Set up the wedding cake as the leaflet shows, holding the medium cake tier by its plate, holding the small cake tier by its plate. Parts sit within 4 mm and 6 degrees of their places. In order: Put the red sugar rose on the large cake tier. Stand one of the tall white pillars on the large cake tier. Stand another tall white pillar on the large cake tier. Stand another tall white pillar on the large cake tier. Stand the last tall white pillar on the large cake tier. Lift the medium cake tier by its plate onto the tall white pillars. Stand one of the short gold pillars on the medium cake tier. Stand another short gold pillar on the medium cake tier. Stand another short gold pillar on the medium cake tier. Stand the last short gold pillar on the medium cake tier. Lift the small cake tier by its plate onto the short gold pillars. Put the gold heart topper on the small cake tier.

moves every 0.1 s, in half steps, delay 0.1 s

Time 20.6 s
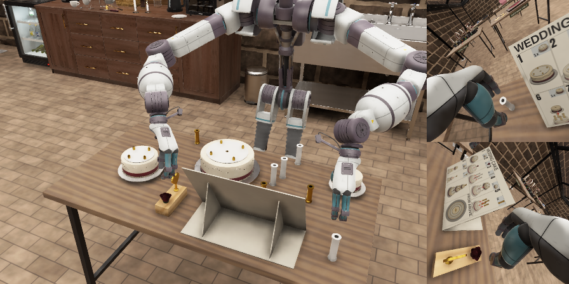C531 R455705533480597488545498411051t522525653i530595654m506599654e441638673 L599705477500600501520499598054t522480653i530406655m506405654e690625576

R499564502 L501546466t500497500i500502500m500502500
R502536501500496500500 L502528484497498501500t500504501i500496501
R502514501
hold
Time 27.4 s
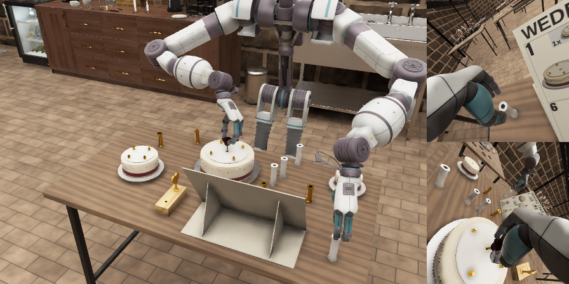C531 R517709602478597485556500417036t521529653i530585655m506587655e433648712 L599714468500600500517500599049t522477653i530407655m506407654e682630574

R499504497
R499504497
R499504497
R499504497
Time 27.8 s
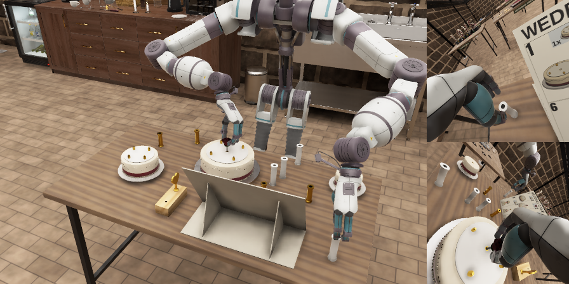C531 R517710602478597485556500417036t521529653i530585655m506587655e433648712 L599714468500600500517500599049t522477653i530407655m506407654e682630574

R499504497
hold
R501504498
R502506501
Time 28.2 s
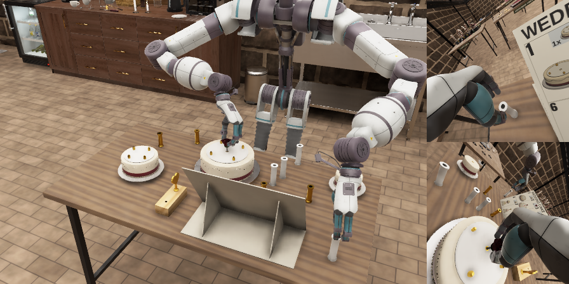C531 R517711601478597485556500417036t521529653i530585655m506587655e433649711 L599714468500600500517500599049t522477653i530407655m506407654e682630574

R501510503
R501510503
R499510502
R500510500
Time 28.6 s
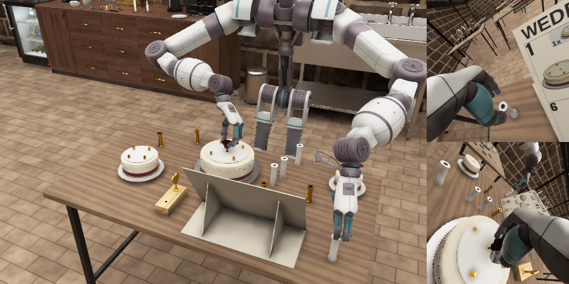C531 R517713602478597485556500417036t521529653i530585655m506587655e433650712 L599714468500600500517500599049t522477653i530407655m506407654e682630574

R500512500
R502512501
R500510500
R500510500
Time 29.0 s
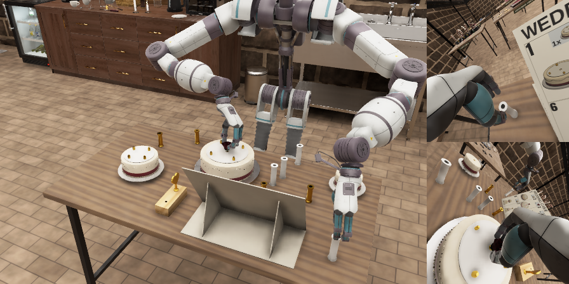C531 R517715602478597485556500417036t521529653i530585655m506587655e434651712 L599714468500600500517500599049t522477653i530407655m506407654e682630574

R500510500
R500512500t501505499i500498499
R500510500
R500510500
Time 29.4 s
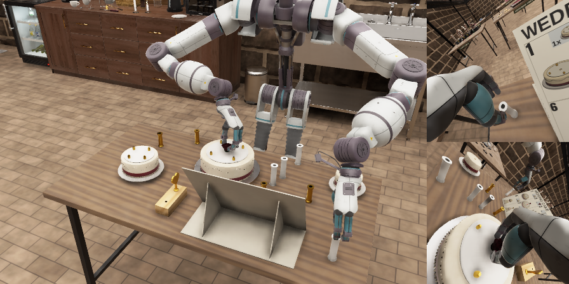C531 R517717602478597486556500417036t522529653i530585654m506587654e434652712 L599714468500600500517500599049t522477653i530407655m506407654e682630574

R500510500
R500498500
hold
hold
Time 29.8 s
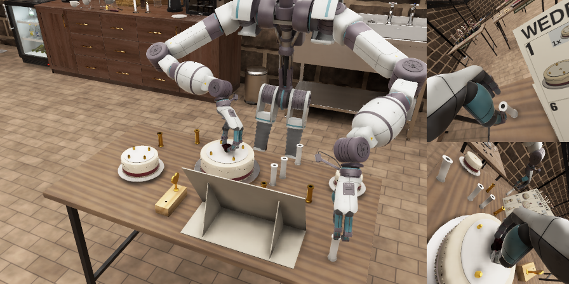C531 R517718602478597485556500417036t522529653i530585654m506587654e434652712 L599714468500600500517500599049t522477653i530407655m506407654e682630574

hold
R500500500
hold
Rt500503500m500498500 L500506500t500496500i500504500m500502500
Rt500501500i500499500m500499500 L498524499t500494500i500506500m500505500
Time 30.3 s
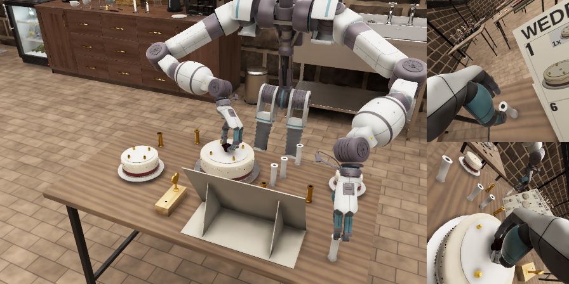C531 R517718602478597485556500417036t522529653i530585654m506587654e434652713 L599714468500600500517500599049t522477653i530407655m506407654e682630574

R500498500t500499500i500501500m500501500 L496542500
L496554500t500495500i500506500m500505500
R498494499t500499500i500502500m500501500 L498552499t500496500i500506500m500505500
R500494500t500499500i500502500m500502500 L500544500t500496500i500506500m500505500
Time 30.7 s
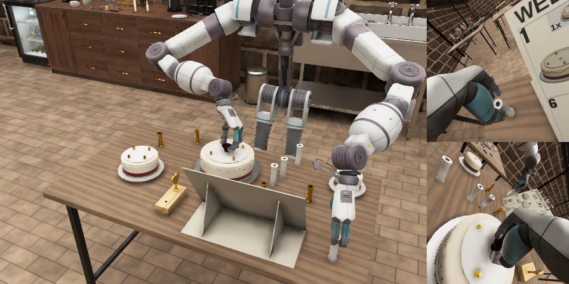C531 R517717602478597485556500417039t522528653i530586654m506588655e434652713 L598723468500600501517499599036t522471653i530414655m506413654e679634574

R500494500t500496500i500504500m500504500 L500530500t500496500i500506500m500505500
R500494500t500492500i500508500m500508500 Lt500496500i500506500m500505500
R499486502t500490500i500511500m500510500 Lt499496500i500506500m500505500
R497468501 Lt499496500i500506500m500505500
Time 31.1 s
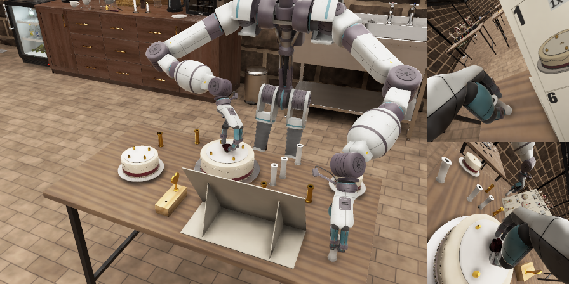C531 R517716602478597485556500417050t522523653i530592654m506594655e434651712 L599728468500600501517499599025t522466653i530422655m506419654e677637574

R490448502 L500500500t500495500i500506500m500505500
R474428506 Lt500495500i500506500m500505500
R450424512 Lt500499500i500501500m500505500
R423436518t499500500 Lt500498499i500503499m499500500
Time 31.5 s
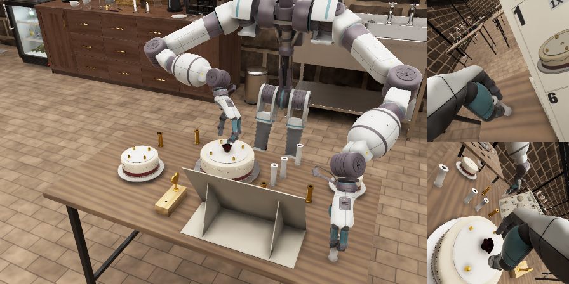C531 R514704603478596485556500417061t522517653i530598654m506599655e432646714 L599728468500600500517500599015t521462654i530428655m506425655e677637574

R403456520 Lt500493498i500505498m500501499
R392474525e476428579 Lt501489497i500507498
R389484523 L500492500t501491498m500502499
R389488523 L499472502t501492498m500503499
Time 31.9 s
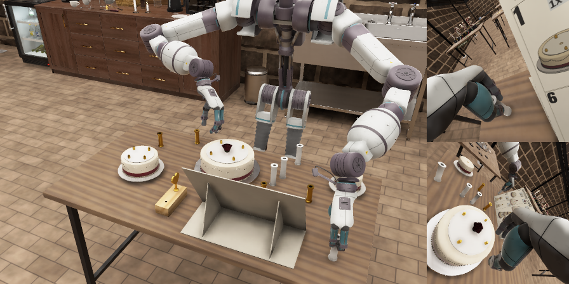C531 R494696607478596485556500417062t521517653i530598654m506599655e426632727 L599728468500600500517500599012t521460653i530430654m506424654e677637574

R390488526 L497450512m500504498e522472498
R388488525 L492430529t501492498e534462501
R390490526 L485426552t501491498i500505498m501505498
R395490523 L477436577500502500500t501490497
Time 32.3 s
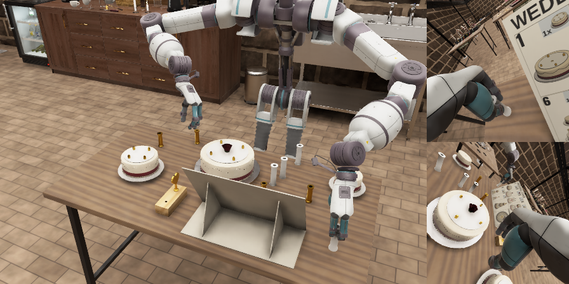C531 R471693612479597485556499417062t521517653i530598654m506599655e424621743 L597717472500600500517500599011t522460653i530431654m505425654e682633574

R409492521 L472452594502504501500t500489497i499506498
R429492514 L471462601503506499500m500505498
R453494509 L470466602503508499500
R477498503 L470470604502508501500m500506498e533482514
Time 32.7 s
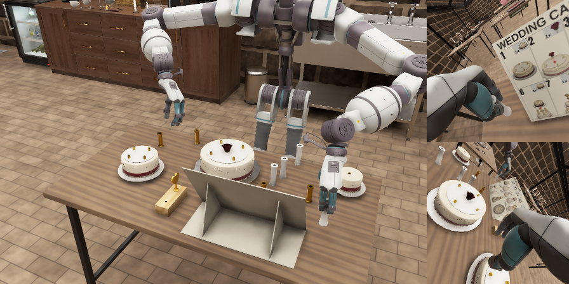C531 R453691616479597485556499417062t521517653i530598654m506599655e425615752 L592707491500600499520501598011t521459653i530431654m506425654e692628578

L470470604502506501500
L469468606503506499500
L467468605503508499500
L467468605
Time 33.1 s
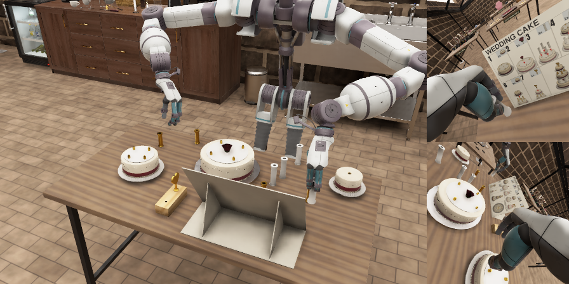C531 R452691617479597485556500417062t521517653i530598654m506599655e425614753 L586700512500600499524501597011t521459653i529431654m506425654e698626581

L468468604502506501500e509490504
L467470605503508499500
L461472603503508499500
L450476598504506500500
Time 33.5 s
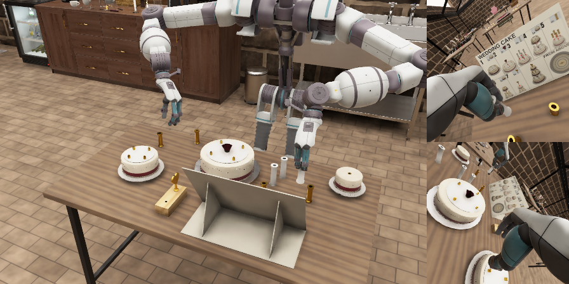C531 R452691617479597485556500417062t521517653i530598654m506599655e425614753 L579694534500600499529501596011t521459653i529431654m506425654e701624582

R500500500 L436480590503506499500e460512477
L421488580503508499500e438516468
L410494571502508501500e422522463
L404498564502506501500e411528463
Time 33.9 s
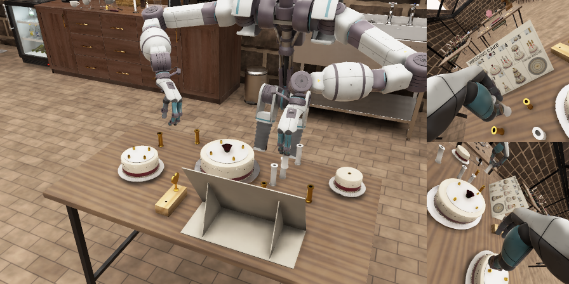C531 R452691617479597485556500417062t521517653i530598654m506599655e425614753 L566690552500600500533500594011t521459653i529431654m506425654e693627578

L403500561501506498500e402530466
L402500559501508498500e398526469
L402500559500508500500e397526472
L404502560500506500500e396526479
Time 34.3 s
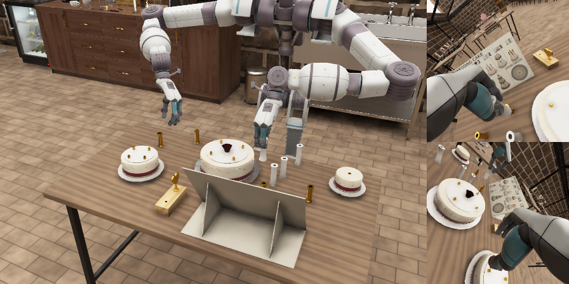C531 R452691617479597485556500417062t521517653i530598654m506599655e425614753 L546690565500600501538499592011t521459653i529431654m506425654e673632571

L405502556500506500500e397524483
L411506552e401522489
L427520545e415526495
L450526531
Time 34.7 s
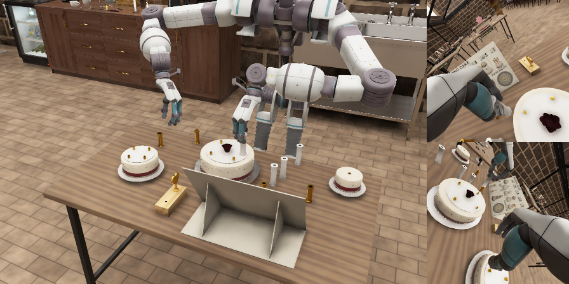C531 R452692617479597485556500417062t521517653i530598654m506599655e425614753 L527692576501600501541499591011t521459653i529431654m506425654e652638568

L474526515499500502500
L493518506
hold
hold
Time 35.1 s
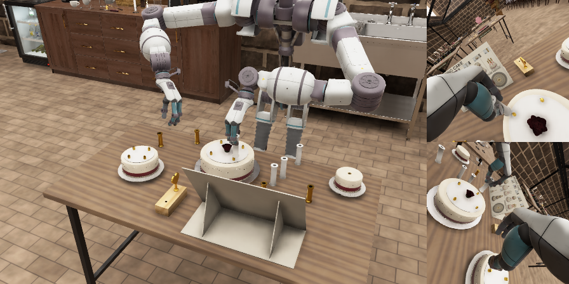C531 R452691617479597485556500417062t521517653i530598654m506599655e425614753 L522696579500600501541500591011t521459653i529431654m506425654e644642568

hold
hold
hold
L500498500
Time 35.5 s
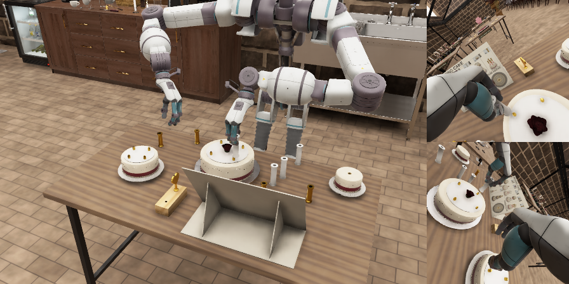C531 R452691617479597485556500417062t521517653i530598654m506599655e425614753 L522696579500600501541500591011t521459653i529431654m506425654e644642568

hold
hold
L499500502i500505498m501507497
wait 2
L499502502
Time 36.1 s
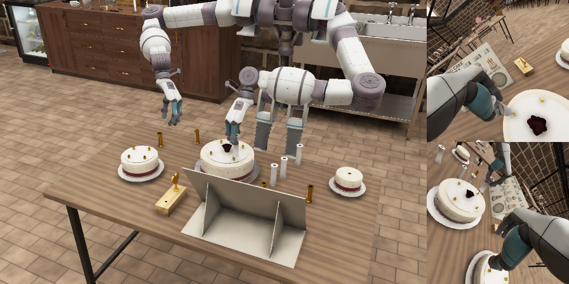C531 R452691617479597485556500417062t521517653i530598654m506599655e425614753 L522696580500600501541500591011t521459653i530432654m506425654e644642568

L498504506
L497506507
L494506508
L494506508
